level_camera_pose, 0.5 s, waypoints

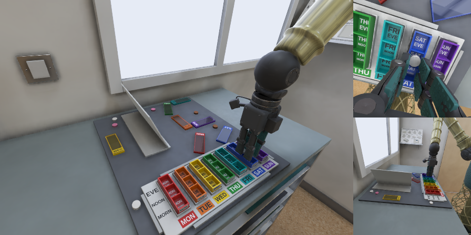R 223 334 370, 0 100 0, 84 0 54, 19. Base. Camera 398, 2 53 85, 100 -4 0
R556583343500600500584500554019 B500500500

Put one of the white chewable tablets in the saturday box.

R556585342500600500584500554018
